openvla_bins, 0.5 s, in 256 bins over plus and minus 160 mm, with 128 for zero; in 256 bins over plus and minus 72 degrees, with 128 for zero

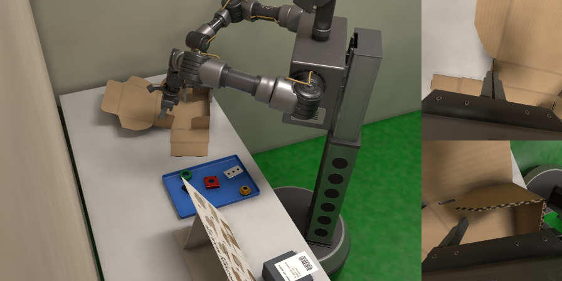R -60 -189 2212, -2 81 58, 100 2 0, 110. L -204 -107 2022, -32 70 64, -1 -67 74, 2. Base. Camera 1370, 1 -74 -68

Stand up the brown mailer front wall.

128 128 128 128 128 128 255 157 129 128 129 108 150 0 128 128 128
